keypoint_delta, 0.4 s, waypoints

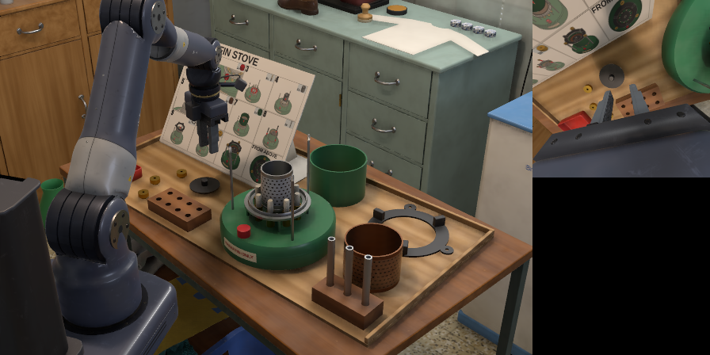R -147 805 1511, 0 100 0, 60 0 -80, 32. Base. Camera 946, -1 51 86, 100 2 0

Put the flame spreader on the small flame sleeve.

R481573524499500500499500499
